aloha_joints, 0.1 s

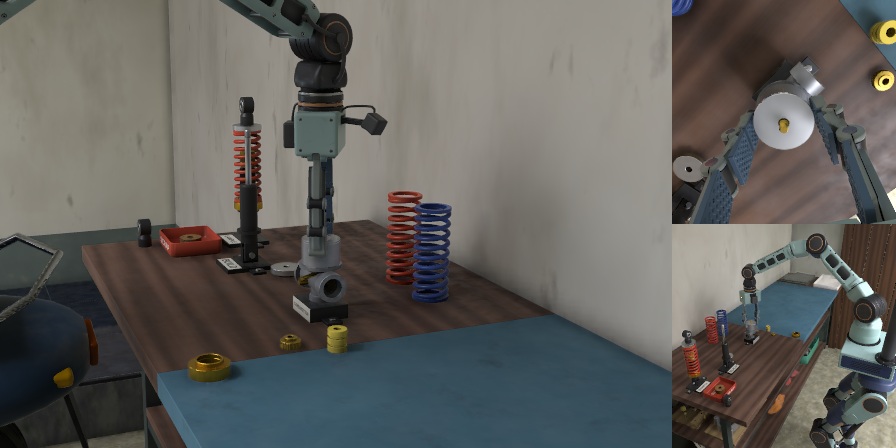R joints 21 50 34 77 -29 61 -133, 626 -2 118, 1 0 -100, -49 -87 -1, 55. Torso joints 352. Base. Camera 173 -1177 441, 37 90 -24, 93 -37 1
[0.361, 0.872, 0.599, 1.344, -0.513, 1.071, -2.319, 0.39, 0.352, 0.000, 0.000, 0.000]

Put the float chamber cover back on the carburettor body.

[0.361, 0.873, 0.599, 1.344, -0.513, 1.069, -2.319, 0.48, 0.352, 0.000, 0.000, 0.000]
